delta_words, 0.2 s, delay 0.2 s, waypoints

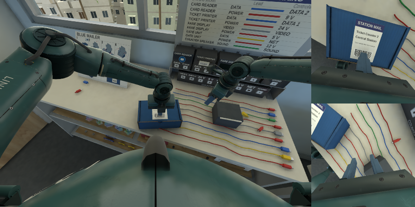R 260 443 399, -15 97 18, 60 -6 80, 40. L 22 491 354, -2 99 11, 100 1 4, 0. Base. Head 0 50. Camera 1336, 0 77 64, 100 0 0

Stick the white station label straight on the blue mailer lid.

R right 0 tipaway 0 L down 16 near 2 tipaway 0 open 1 B500499500 E497498
